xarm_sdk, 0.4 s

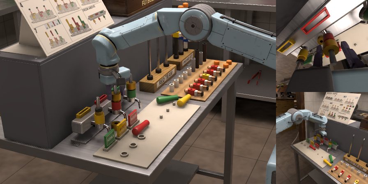R 761 14 112, 0 -1 -100, -39 -92 0, 46. Base. Camera 8 1260 741, 42 -82 -39, -89 -44 -4
arm.set_servo_cartesian([760.8, 13.8, 111.8, 179.8, -0.3, -23.2])
arm.set_gripper_position(543)
base.move(0.0, 0.0, 0.0)

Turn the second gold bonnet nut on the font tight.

arm.set_servo_cartesian([742.9, 13.1, 111.9, 179.6, 0.1, 28.9])
